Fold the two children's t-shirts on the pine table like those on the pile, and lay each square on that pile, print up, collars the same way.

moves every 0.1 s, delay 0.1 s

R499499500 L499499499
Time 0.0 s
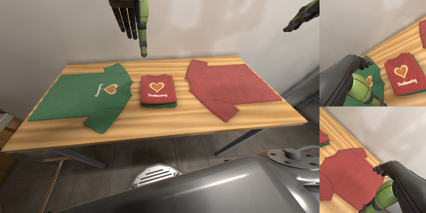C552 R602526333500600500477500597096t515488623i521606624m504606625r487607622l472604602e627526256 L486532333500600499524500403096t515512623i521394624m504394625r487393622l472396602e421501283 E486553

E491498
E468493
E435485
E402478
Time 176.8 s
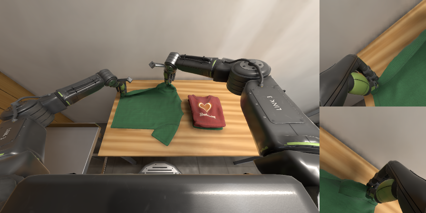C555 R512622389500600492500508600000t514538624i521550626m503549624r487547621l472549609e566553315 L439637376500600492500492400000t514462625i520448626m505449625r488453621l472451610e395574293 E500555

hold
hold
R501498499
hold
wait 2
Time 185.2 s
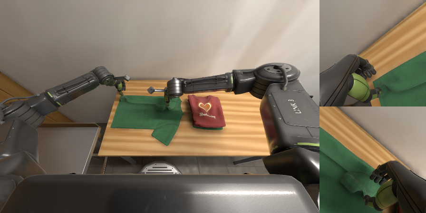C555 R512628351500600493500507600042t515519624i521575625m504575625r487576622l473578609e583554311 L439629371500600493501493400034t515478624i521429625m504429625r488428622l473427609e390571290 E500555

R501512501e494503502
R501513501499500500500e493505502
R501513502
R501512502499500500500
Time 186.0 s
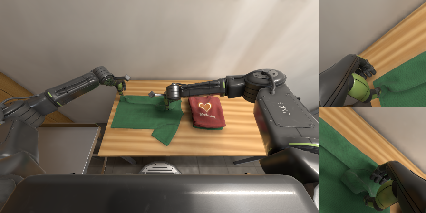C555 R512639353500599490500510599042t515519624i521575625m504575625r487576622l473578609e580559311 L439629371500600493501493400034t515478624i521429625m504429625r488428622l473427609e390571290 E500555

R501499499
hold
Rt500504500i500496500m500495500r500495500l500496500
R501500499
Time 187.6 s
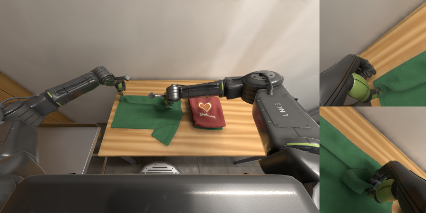C555 R512641353500599490500510599004t515537625i521556626m504555626r487553622l472558610e580560311 L439629370500600493501493400034t515478624i521429625m504429625r488428622l473427609e390571290 E500555

Rt500508499i500492498m500494499r500495499l500494500
Rt500509499i500492498m500493499l500494500
Rt501512496i500493498m500496498
Rt503524491i499488495m501494496r500499500
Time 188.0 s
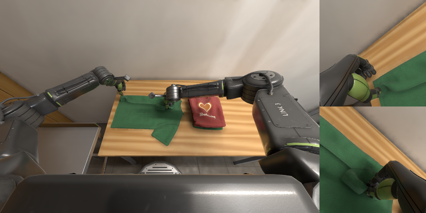C555 R512640353500599490500510599000t514537627i522551626m504551627r487547621l472550610e580560311 L439629370500600493501493400034t515478624i521429625m504429625r488428622l473427609e390571290 E500555

Rt504535485i497482492m501491495
Rt504537483i497482492m501490495
hold
hold
hold
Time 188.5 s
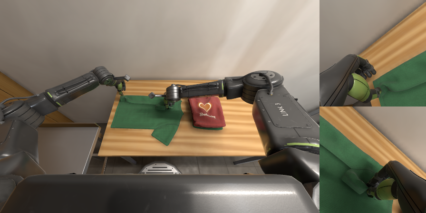C555 R512640353500599490500510599000t513539626i521550626m504551626r487547621l472549610e580560311 L439629370500600493501493400034t515478624i521429625m504429625r488428622l473427609e390571290 E500555

R501497500498500500500
R501495501495500500500
R501493502492500500500
R501492503489500500500
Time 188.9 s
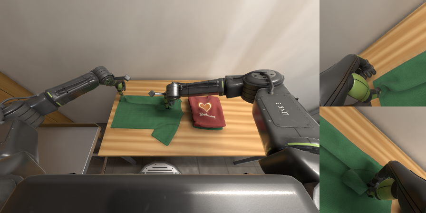C555 R512639354500599485500515599000t513539626i521550626m504551626r487547621l472549610e579559312 L439629370500600493501493400034t515478624i521429625m504429625r488428622l473427609e390571290 E500555

R501491505488500500500
R501490506487500500500
R501491506487500500500
R501492505486500500500
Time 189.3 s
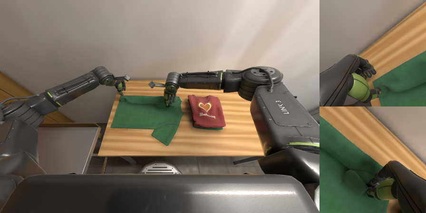C555 R512636355500594467500533594000t513539626i521550626m504551626r487547621l472549610e577557313 L439629370500600493501493400034t515478624i521429625m504429625r488428622l473427609e390571290 E500555

R501493505486500500500
R501493506486500500500
R501493507487500500500i498481491
R501494507487500500500
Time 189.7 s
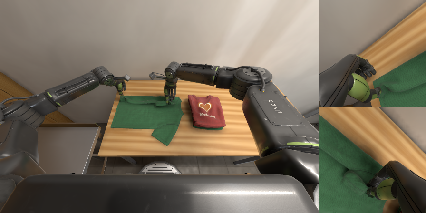C555 R512632358500584446500554584000t513539626i521550626m504551626r487547621l472549610e569559314 L439629370500600493501493400034t515478624i521429625m504429625r488428622l473427609e390571290 E500555

R501495507487500500500
R501496506487499499500
R500496504490499499500
R500497502494500500500
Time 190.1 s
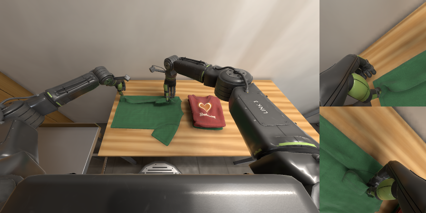C555 R512631360501573432500568573000t513540625i522551626m504552626r487547621l472549610e559561315 L439629370500600493501493400034t515478624i521429625m504429625r488428622l473427609e390571290 E500555

hold
R502499499
R502499499500500500500
hold
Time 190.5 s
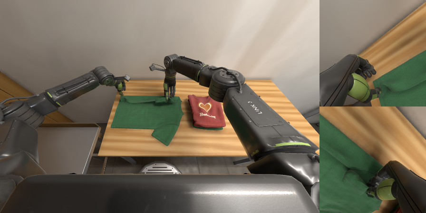C555 R512630361500571430500570571000t513540625i522551626m504552626r487547621l472549610e554562315 L439629370500600493501493400034t515478624i521429625m504429625r488428622l473427609e390571290 E500555

hold
hold
hold
R502498498
hold
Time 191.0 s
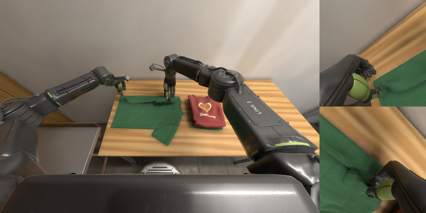C555 R512630361501571429500571571000t513540625i522551626m504552626r487547621l472549610e554562315 L439629370500600493501493400034t515478624i521429625m504429625r488428622l473427609e390571290 E500555

R502499498
hold
hold
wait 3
R501500494
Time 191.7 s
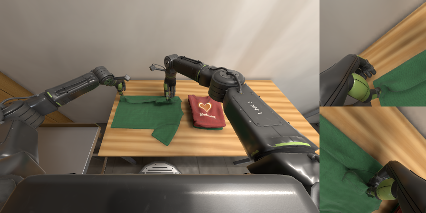C555 R512630361500571429500571571000t513540625i522551626m504552626r487547621l472549610e554562315 L439629370500600493501493400034t515478624i521429625m504429625r488428622l473427609e390571290 E500555

R501501491
R501502489e508499500
R501503489e507499500
R501503490e505500500
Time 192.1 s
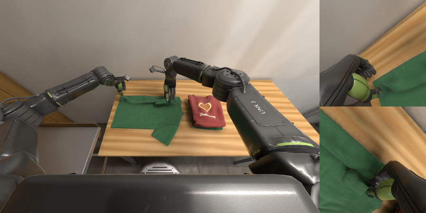C555 R512631358501571429500571571000t513540625i522551626m504552626r487547621l472549610e558562315 L439629370500600493501493400034t515478624i521429625m504429625r488428622l473427609e390571290 E500555

R501502491
hold
R501500497
L501499499
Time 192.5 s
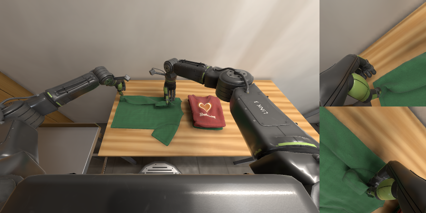C555 R512633355500571429500571571000t513540625i522551626m504552626r487547621l472549610e561561315 L439629370500600493501493400034t515478624i521429625m504429625r488428622l473427609e390571290 E500555

hold
Rt505534484i497481491r500501500
Rt504522491i499491496m500497497r499507501l499506501
Rt502498498i499511501m500512499r499519502l498516501
Rt501482499i499520500m500517499r499526501l499522500
Rt501476500i499523499m500521500r500520500l501521499
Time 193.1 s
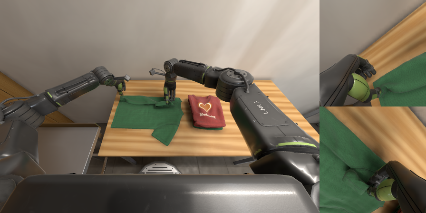C555 R512633355500571429500571571003t514540624i522557626m504558625r486560623l470560611e561562315 L439629370500600493501493400034t515478624i521429625m504429625r488428622l473427609e390571290 E500555

Rt500480500i499516499m500513500r501510499
Rt500492500i499507499m500507500r501504499l502506499
Ri500501500
hold
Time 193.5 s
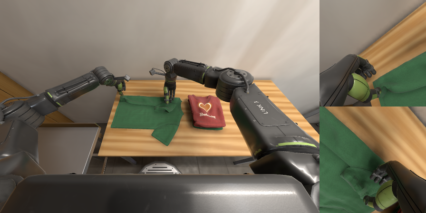C555 R512633355500571429500571571043t515518624i521576625m504575625r487575622l472577609e561562315 L439629370500600493501493400034t515478624i521429625m504429625r488428622l473427609e390571290 E500555

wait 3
R501498498
R501496497501500500500
R501494495503501500500
R501491492505501500500
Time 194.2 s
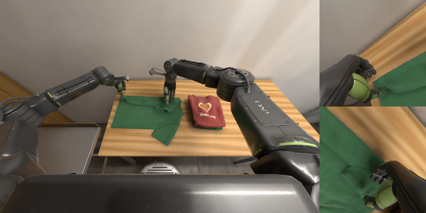C555 R512632354500572431500569572043t515518625i521575625m504576625r487576622l473577609e563561315 L439629370500600493501493400034t515478624i521429625m504429625r488428622l473427609e390571290 E500555

R502489490507500501500
R502489489508500501500
R501490488508500500500
R500490488508500500500
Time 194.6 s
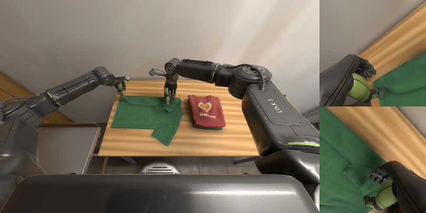C555 R512628350500579439500561579043t515518625i521575625m504576625r487576622l473577609e571556314 L439629370500600493501493400034t515478624i521429625m504429625r488428622l473427609e390571290 E500555

R500491488508500500500
R500491488508500500500
R500492487507500500500
R501494489506500500500e508491498
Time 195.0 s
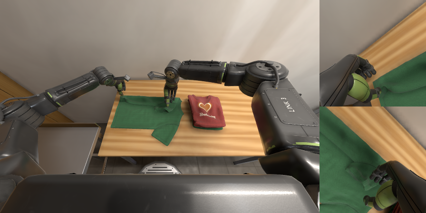C555 R512625347500586448500552586043t515518625i521575625m504576625r487576622l473577609e576553313 L439629370500600493501493400034t515478624i521429625m504429625r488428622l473427609e390571290 E500555

R501496492504500501500
R500497496502500501500
hold
hold
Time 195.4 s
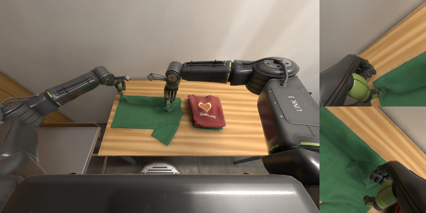C555 R511624345499588453500547588043t515518625i521575625m504576625r487576622l473577609e579550312 L439628370500600493501493400034t515478624i521429625m504429625r488428622l473427609e390571290 E500555

hold
hold
R501499495501500500500t500506500i500495500m500495500r500495500l500495500 L501498495t500499500r500501500l500501500
R501499490502500500500 L500498490t501495499i500502500m500501500
R501499485504500500500t500503500i500498500m500499500 L500499485t500499500i500499500m500499500
